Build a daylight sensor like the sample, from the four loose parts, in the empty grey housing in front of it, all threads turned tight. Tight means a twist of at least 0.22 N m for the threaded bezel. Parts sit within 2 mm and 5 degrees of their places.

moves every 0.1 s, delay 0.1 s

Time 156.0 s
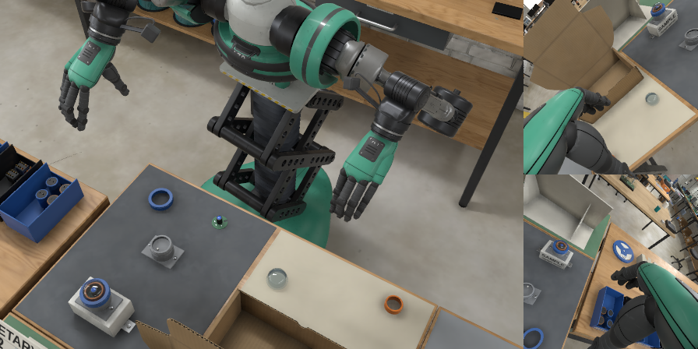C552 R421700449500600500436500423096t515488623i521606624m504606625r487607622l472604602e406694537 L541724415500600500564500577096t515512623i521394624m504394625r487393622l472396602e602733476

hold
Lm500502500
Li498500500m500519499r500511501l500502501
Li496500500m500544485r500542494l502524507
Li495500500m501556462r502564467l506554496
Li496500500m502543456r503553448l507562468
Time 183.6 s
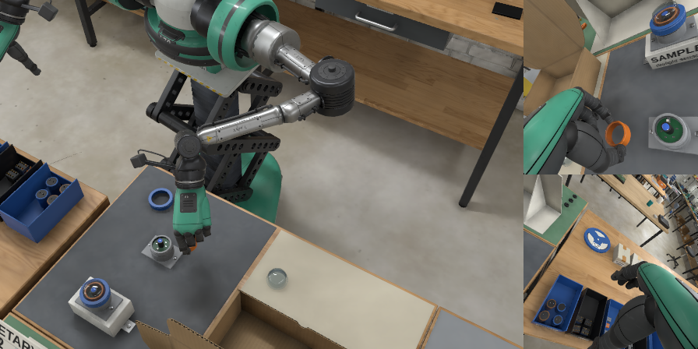C552 R372700465500600500436500423096t515488623i521606624m504606625r487607622l472604602e357694552 L451766415501600500500500600020t516478624i516431625m507455563r490458556l478458551e529706468

L471508507e474488489
L487504504e488497495
L498500501e497499499
hold
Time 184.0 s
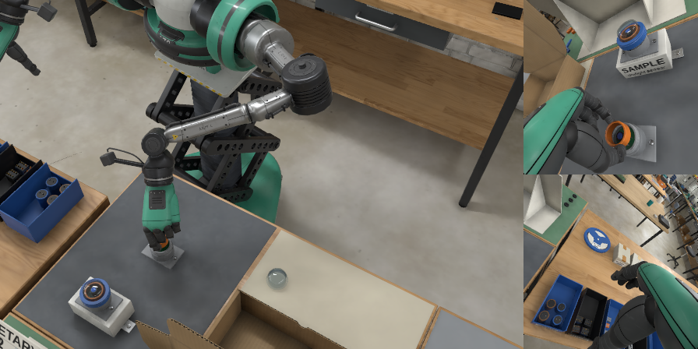C552 R372701465500600500436500423096t515488623i521606624m504606625r487607622l472604602e357694552 L440769418501600500499500600020t516478624i516431625m507455563r490458556l478458551e522703465

hold
hold
hold
L500500500
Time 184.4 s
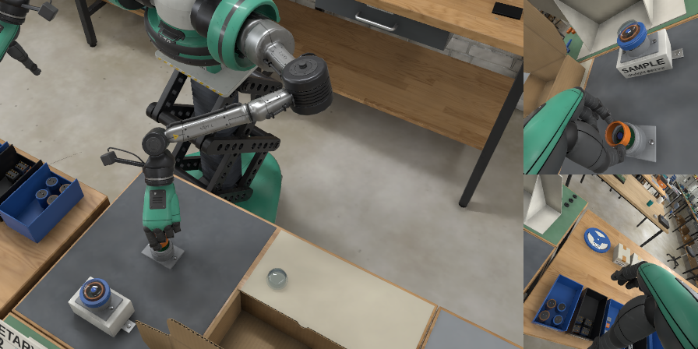C552 R372701465500600500436500423096t515488623i521606624m504606625r487607622l472604602e357694552 L440769418500600500499500600020t516478624i516431625m507455563r490458556l478458551e522703466

L501502500
L501504500
L501505500
L500506500
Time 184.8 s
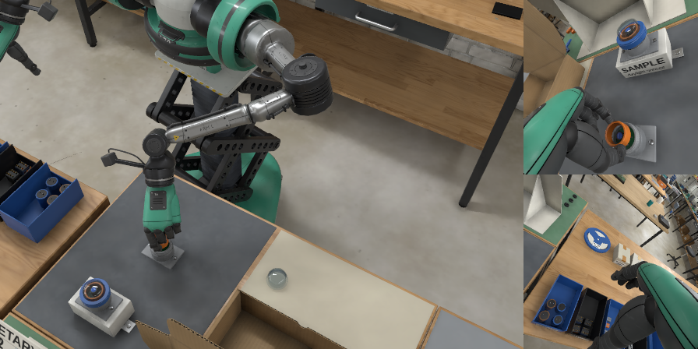C552 R372700465500600500436500423096t515488623i521606624m504606625r487607622l472604602e357694552 L441770417500600500499500600020t516478624i516431625m507455563r490458556l478458551e522703465

L500506500
L500506501
L500505501
L500504500
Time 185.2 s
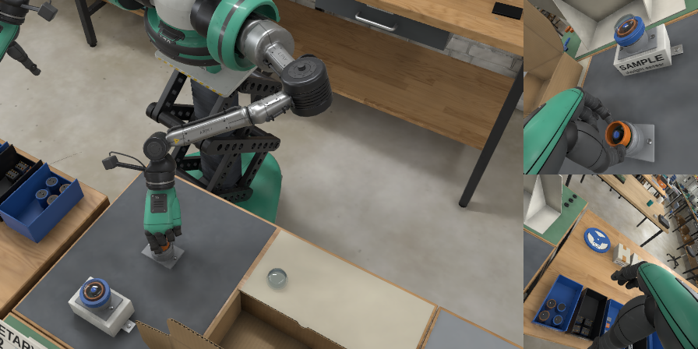C552 R372700465500600500436500423096t515488623i521606624m504606625r487607622l472604602e357694552 L441772417500600500499500600020t516478624i516431625m507455563r490458556l478458551e522704465

L500502500
hold
hold
L500500500500500499500t500495499i500506499
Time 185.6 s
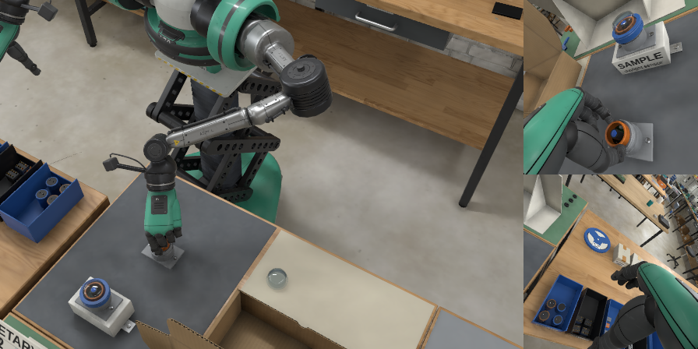C552 R372700465500600500436500423096t515488623i521606624m504606625r487607622l472604602e357694552 L441773418500600500499500600020t516478624i516431625m507455563r490458556l478458551e521704465

L500500500500500498500t500501500i500501500
Li500499500
Lt500501500i500498500
Lt500502500i500497500
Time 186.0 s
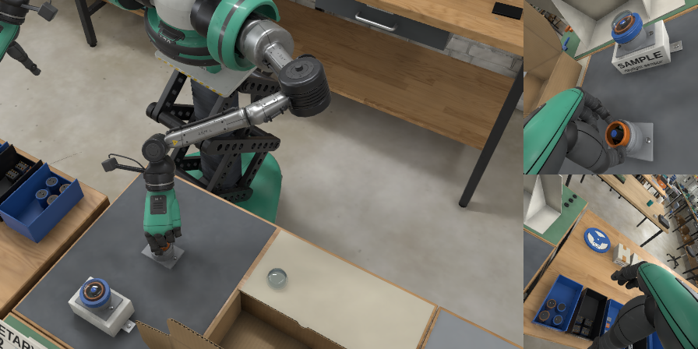C552 R372700465500600500436500423096t515488623i521606624m504606625r487607622l472604602e357694552 L441773418502600500499500600023t516480624i515430625m507455563r490458556l478458551e521703465

Lt500503500i500497500
Lt500509500i500491500m500501504r500500503l501502502
L500497500500500501500t500510500i500489500m500501506r500501504l500501502
L502488500t500507500m500500507r500502507l500501504
L506479499500500501500m500500506l500501503
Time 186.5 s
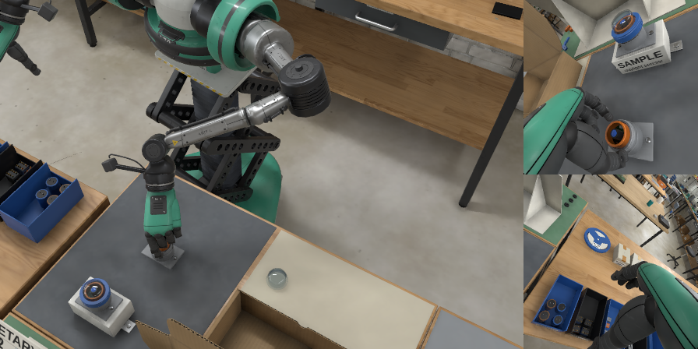C552 R372701465500600500436500423096t515488623i521606624m504606625r487607622l472604602e357694552 L441773417501600500499500600036t516489624i515419626m507456567r490459559l478459553e521703465

L522478495500499501500m500500505r500500504l501502504
L539484491500497501500m500501504r500500502l501502503
L553492487500496500500r500500502l501501504
L558496485501495500500r500500502l500500502
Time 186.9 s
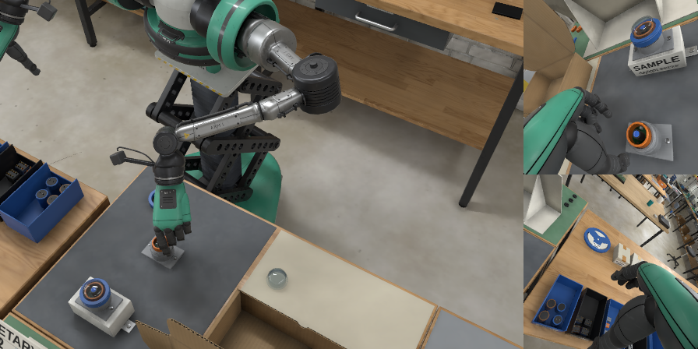C552 R372701465500600500436500423096t515488623i521606624m504606625r487607622l472604602e357694552 L451765414500600499497501600039t516490624i515416625m507456573r490460564l479461557e533709471

L561500484501494500500l500500502
L560502484500494500500
L560505484500494499500
L560506484500495499500e519532524
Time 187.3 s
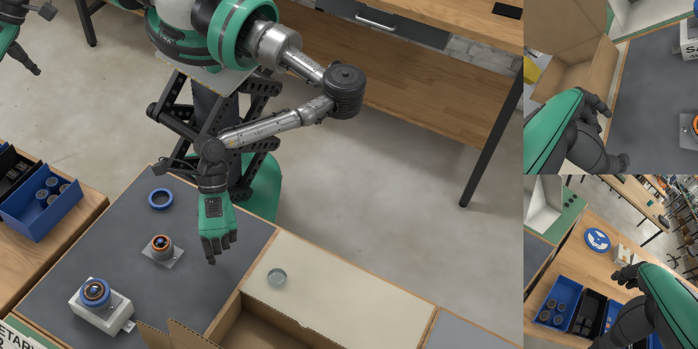C552 R373700465500600500436500423096t515488623i521606624m504606625r487607622l472604602e357694552 L473765408499600500490500599039t516490624i515416625m507457574r490459566l478461559e544720478

L559508484500495499500
L556511485500496500500
L544514489500497500500
L531514492
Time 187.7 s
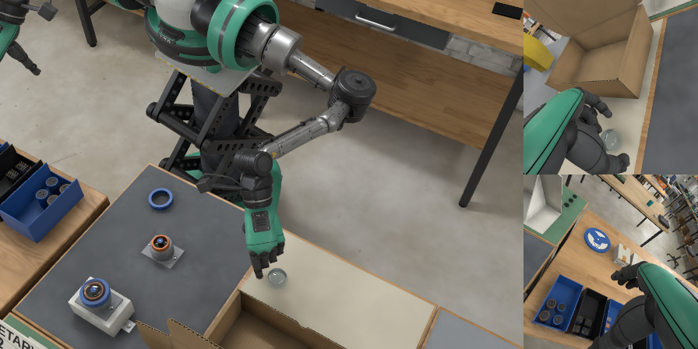C552 R372700465500600500436500423096t515488623i521606624m504606625r487607622l472604602e357694552 L499768400500600500483500599039t516490624i515416625m507457574r490459566l478461559e551734489

L515510496
L505504499
L500500500
hold
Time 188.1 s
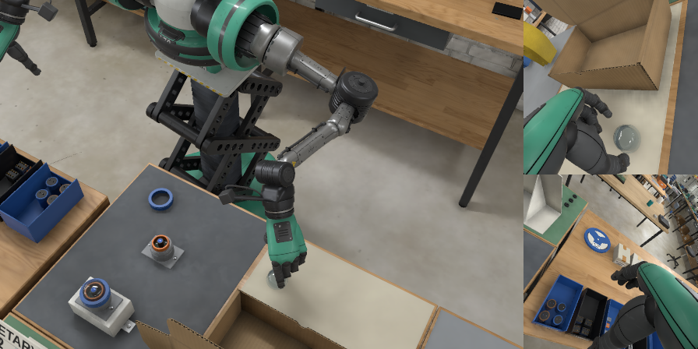C552 R372700465500600500436500423096t515488623i521606624m504606625r487607622l472604602e357694552 L505772399500600500482500598039t516490624i515416625m507457574r490459566l478461559e552736491

hold
hold
L500506500t500497500i500503500
L500513500501500500500t500494500i500505500
L501518500
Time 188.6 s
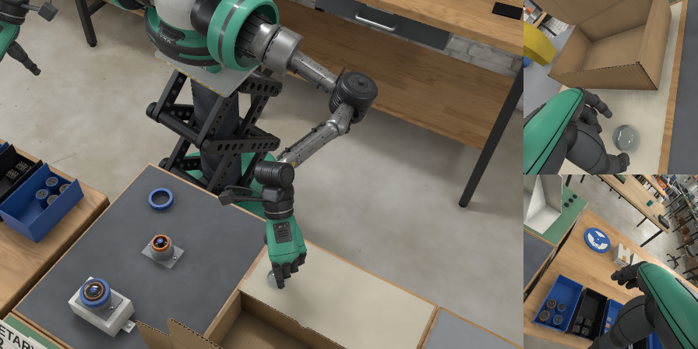C552 R372700465500600500436500423096t515488623i521606624m504606625r487607622l472604602e357694552 L505774398500600500482500598035t516488624i515419625m507457574r490459566l478461559e552736491

L500517500t499496500i500505500
L500514500t499496500i500505500
L500510501i500505500
Lt500497500i500505500
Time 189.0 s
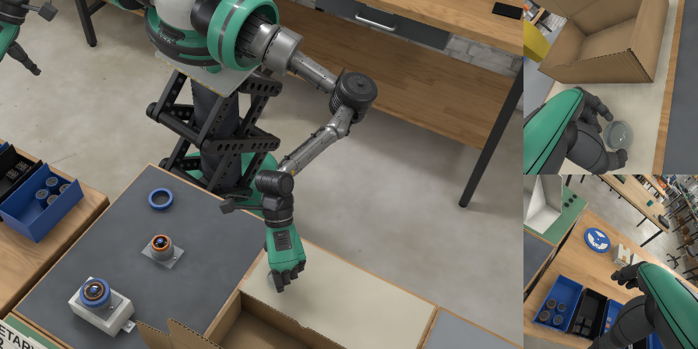C552 R372700465500600500436500423096t515488623i521606624m504606625r487607622l472604602e357694552 L505779398500600500482500598028t515484624i515424625m507457574r490459566l478461559e552737491

Lt500497500i500505500
Lt500496500i500505500
Lt500499500i500502499
L500500500t500494500i500506499m500500499r500500499l501499499
Lt501490499i501510498m500500497r500500497l501500497
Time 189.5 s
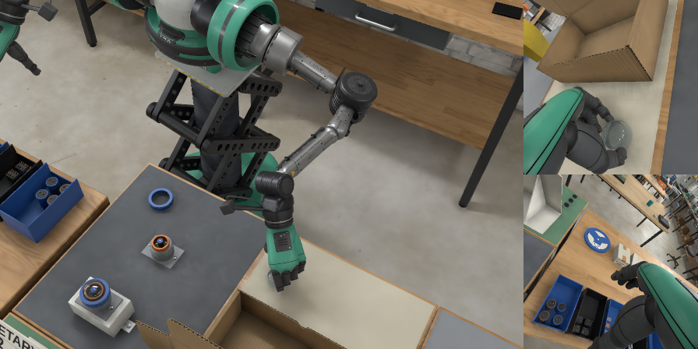C552 R372700465500600500436500423096t515488623i521606624m504606625r487607622l472604602e357694552 L505780398500600500482500598025t515482624i515428626m507457574r490459566l478461559e552737491

Lt501488498i501511498
Lt501487498i502512498m500500497r500500497l501500497
Lm500500497r500500497l501499497
Lm500500497
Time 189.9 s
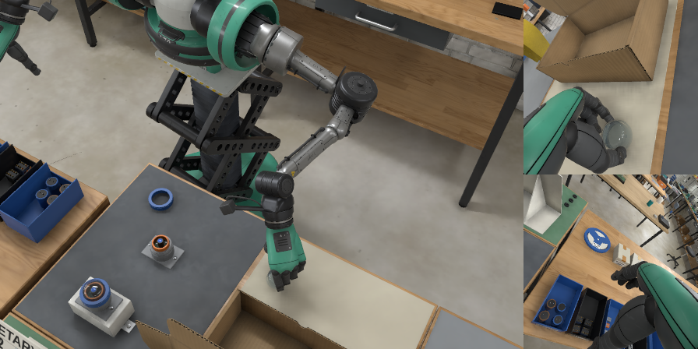C552 R372700465500600500436500423096t515488623i521606624m504606625r487607622l472604602e357694552 L505780398500600500482500598023t515481624i515429625m507457570r490460562l479461556e552737491

Lm500500497r500500497l500500498
Lm500500497r500499497l500500498
hold
L497494501m500500497r500499497l500499498
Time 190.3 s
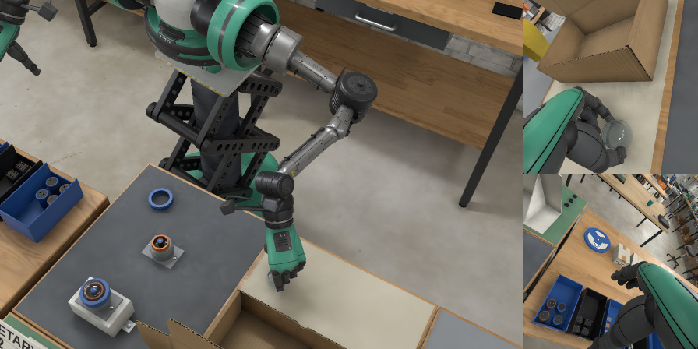C552 R372700465500600500436500423096t515488623i521606624m504606625r487607622l472604602e357694552 L505780398500600500482500598023t515481624i516429626m507457566r490459559l479460553e552737491

L492484502500499500500
L479476505500498500500
L463473510499497500500m500499498r500499499l500499499
L449474514499496500500
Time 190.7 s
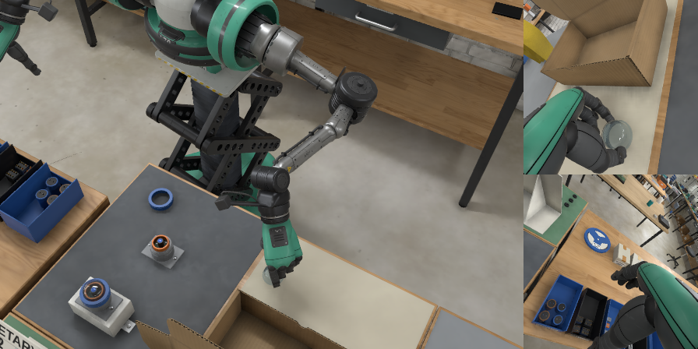C552 R373700465500600500436500423096t515488623i521606624m504606625r487607622l472604602e357694552 L499774400500600500480500598023t515480624i516428626m507457564r490459557l479459552e550733488

L443477516500495500500
L441480516500495500500
L441483516500495500500e469450468
L440485516500494500500e462452470
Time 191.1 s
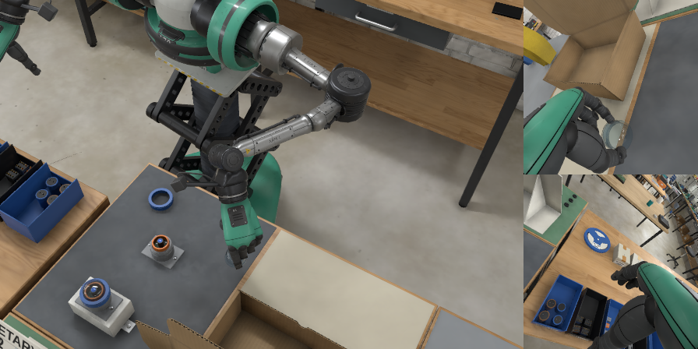C552 R372700465500600500436500423096t515488623i521606624m504606625r487607622l472604602e357694552 L476766407500600500474500596023t515480624i516429626m507456563r490458556l478459551e541716476

L439489516500495500500e455458472
L439493516500495501500
L442499515500496501500
L452507513500497501500
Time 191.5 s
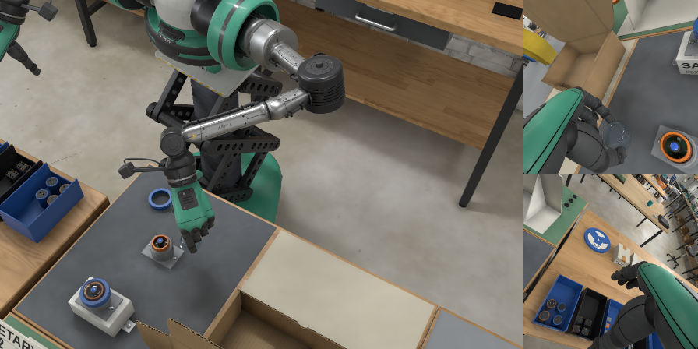C552 R372700465500600500436500423096t515488623i521606624m504606625r487607622l472604602e357694552 L455763413501600500467500594023t515480624i516429626m507456563r490458556l478459551e527704468

L468515509
L484514504
L495507501
hold
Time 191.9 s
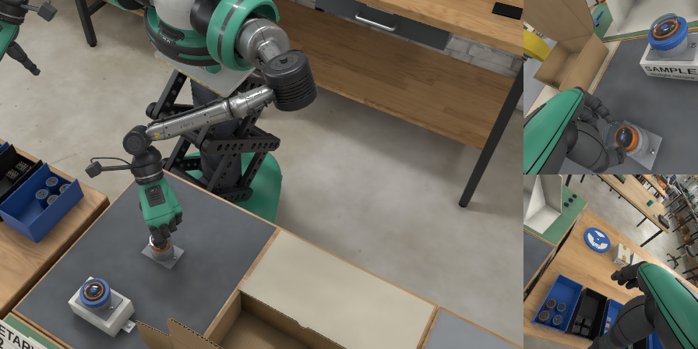C552 R372701465500600500436500423096t515488623i521606624m504606625r487607622l472604602e357694552 L440768417500600500465500593023t515480624i516429626m507456563r490458556l478459551e512698463

hold
hold
L500500500
L500502500501500499500
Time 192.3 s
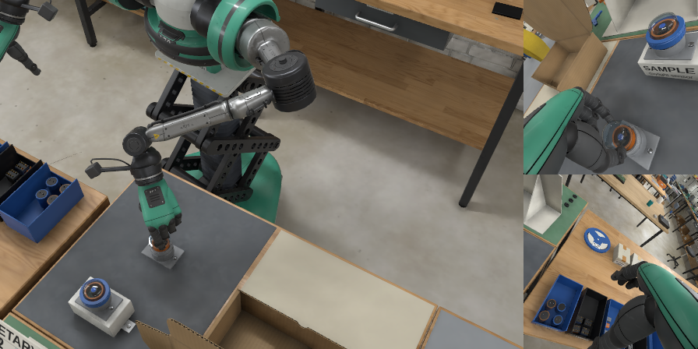C552 R372700465500600500436500423096t515488623i521606624m504606625r487607622l472604602e357694552 L440768417500600500465500594023t515480624i516429626m507456563r490458556l478459551e512698463

L500504500501500498500
L500505500
L500505500
L500505500
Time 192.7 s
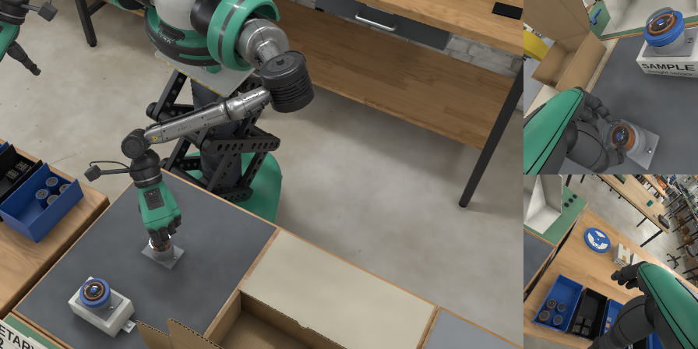C552 R372700465500600500436500423096t515488623i521606624m504606625r487607622l472604602e357694552 L440770417502600501465499594023t515480624i516429626m507456563r490458556l478459551e511698463

L500506501
L501506501
L501505500
L500503500
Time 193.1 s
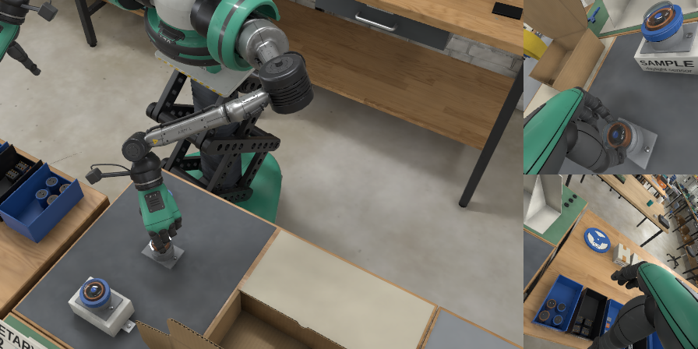C552 R372700465500600500436500423096t515488623i521606624m504606625r487607622l472604602e357694552 L440772418502600501465499594023t515480624i516429626m507456563r490458556l478459551e511699463

L500501500
hold
hold
L500501500501500499500t501494499i500506499
L500501500501500498500t500499500i500500501
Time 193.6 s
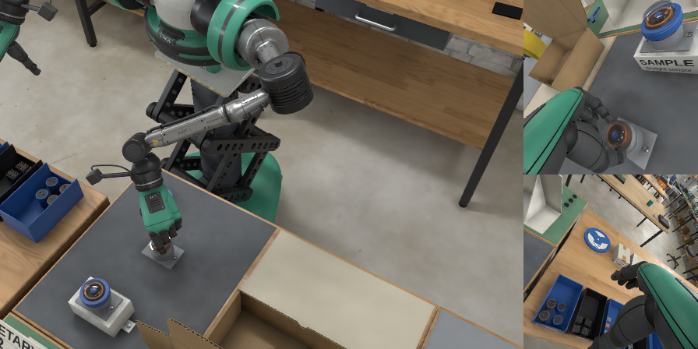C552 R372700465500600500436500423096t515488623i521606624m504606625r487607622l472604602e357694552 L440772418502600501465499594023t515480624i516428626m507456563r490458556l478459551e511699462

Lt500501500i500499500
L500501500500500500500t500502500i500498500
Lt500502500i500498499
L501498500t500503500i500497500
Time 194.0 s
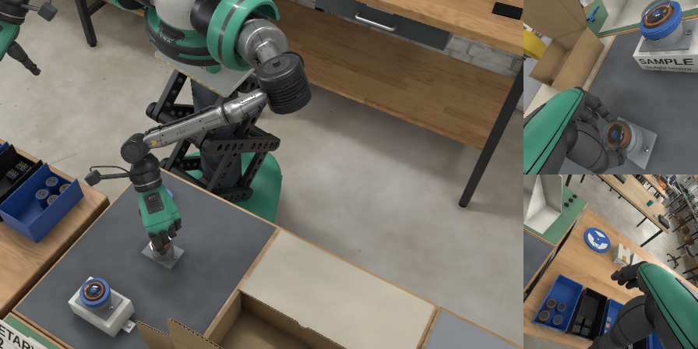C552 R372701465500600500436500423096t515488623i521606624m504606625r487607622l472604602e357694552 L440773417503600502465499594027t515483624i515426626m507456563r490458556l478459551e510699462

L501486501499499501500t500508500i500491500m500501504r500501502l500500502
L500474504499498501500t500512500i500487500m500502507r500502506l500501503
L498470513500496501500t501514500i500485500m500501509l501502506
L497475524500493501500l500501504
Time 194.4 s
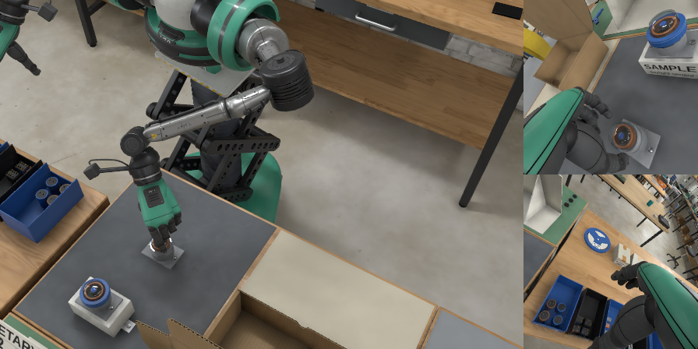C552 R372700465500600500436500423096t515488623i521606624m504606625r487607622l472604602e357694552 L440765419501600501462499593043t515494625i515413626m507457569r490460561l478460554e512696464

L494487541500488501500t500505500m499499505r500500502
L493498554499484500500r500500502l500500502e486495498
L492510560499483500500r500500502e479497496
L492519558500484500500m500500501r500500502
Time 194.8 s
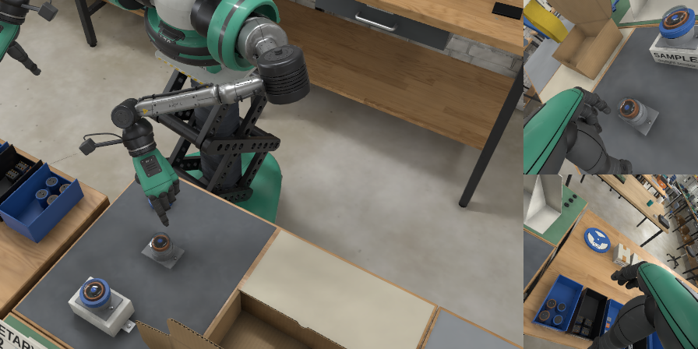C552 R372700465500600500436500423096t515488623i521606624m504606625r487607622l472604602e357694552 L439762436500600500447500585051t515499625i515408626m506457574r490460563l478460557e509694464

L494525546500488500500r500500502l500500502
L497525531500492500500
L499516515
L499506505l501501501
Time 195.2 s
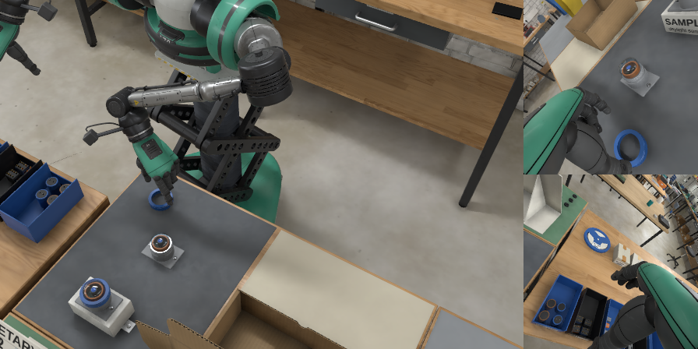C552 R372701465500600500436500423096t515488623i521606624m504606625r487607622l472604602e357694552 L437772452500600499435501576051t515499625i515408626m506457574r490460566l478460559e500694462

L500501501
hold
hold
L499508503t500496500i499503500
L498516505
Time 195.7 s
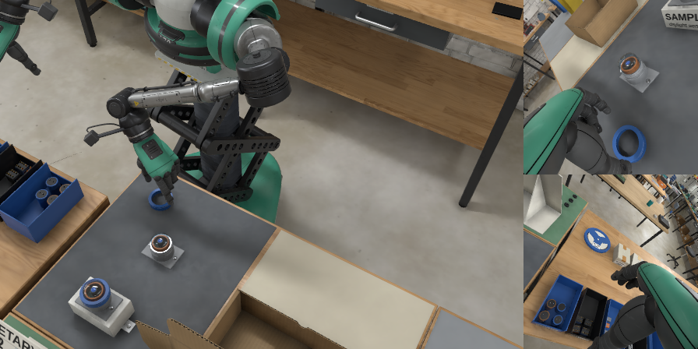C552 R372700465500600500436500423096t515488623i521606624m504606625r487607622l472604602e357694552 L437773453500600500435500576050t515498625i515409626m506457574r490460566l479461560e499694462

L498521505t500496500
L498520503t500496500i500503500
L499516501t500496500
L500511500t500496500
